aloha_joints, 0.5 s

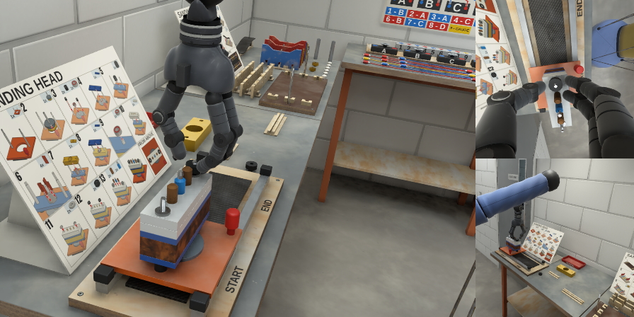R joints 117 22 -114 116 -68 17 18, 656 -22 194, -1 0 -100, -96 28 1, 33, tips 0 -28 176, 15 27 178, -15 27 178. Torso joints 710. Base. Camera 494 626 521, 13 -89 -44, -98 -19 10
[2.042, 0.390, -1.984, 2.017, -1.184, 0.300, 0.311, 0.21, 0.000, -0.028, 0.176, 0.015, 0.027, 0.178, -0.015, 0.027, 0.178, 0.710, 0.000, 0.000, 0.000]

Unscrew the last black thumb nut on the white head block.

[2.025, 0.391, -1.989, 2.021, -1.176, 0.277, 0.313, 0.22, 0.000, -0.028, 0.176, 0.015, 0.028, 0.178, -0.015, 0.027, 0.178, 0.710, 0.000, 0.000, 0.000]
